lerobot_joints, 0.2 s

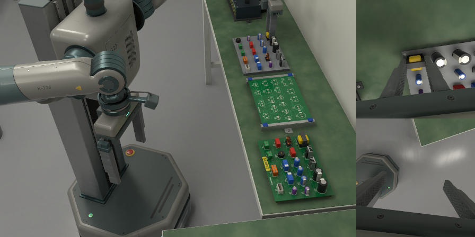R joints 7 123 10 116 128 -90 27, 386 -461 267, 0 0 -100, 0 -100 0, 128. L joints 103 76 -101 103 -87 91 -127, 524 523 38, 0 0 -100, 44 -90 0, 39. Torso joints 599. Base. Camera 805 -1031 1039, -32 65 -69, 93 37 -7
{"right_j1.pos": 7.0, "right_j2.pos": 123.3, "right_j3.pos": 10.5, "right_j4.pos": 116.4, "right_j5.pos": 127.5, "right_j6.pos": -89.9, "right_j7.pos": 27.4, "right_grip.pos": 100, "left_j1.pos": 102.9, "left_j2.pos": 75.6, "left_j3.pos": -100.6, "left_j4.pos": 102.9, "left_j5.pos": -86.7, "left_j6.pos": 90.9, "left_j7.pos": -126.5, "left_grip.pos": 31, "t1.pos": 599.4, "forward.pos": 0.0, "left.pos": 0.0, "turn_left.pos": 0.0}

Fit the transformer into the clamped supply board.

{"right_j1.pos": 7.0, "right_j2.pos": 123.3, "right_j3.pos": 10.4, "right_j4.pos": 116.4, "right_j5.pos": 127.5, "right_j6.pos": -89.9, "right_j7.pos": 27.4, "right_grip.pos": 100, "left_j1.pos": 103.7, "left_j2.pos": 75.5, "left_j3.pos": -100.0, "left_j4.pos": 102.8, "left_j5.pos": -86.2, "left_j6.pos": 92.2, "left_j7.pos": -126.5, "left_grip.pos": 1, "t1.pos": 599.5, "forward.pos": -0.1, "left.pos": 0.0, "turn_left.pos": 0.0}
